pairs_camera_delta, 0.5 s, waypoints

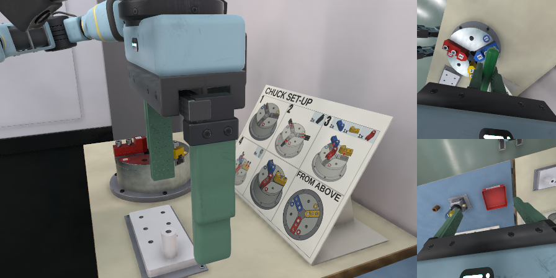R -20 41 242, 2 95 31, -36 -28 89, 110. L -154 -136 947, 3 95 30, 76 -22 61, 17. Base. Camera 413, -2 -95 -31

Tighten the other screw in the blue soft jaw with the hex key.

R: position x=+0 y=+0 z=+0 | L: position x=+0 y=+1 z=+0 rotation rx=+0.5 ry=+17.4 rz=+5.6 grip=-17 | base forward=+0 left=+0 turn_left=+0.0
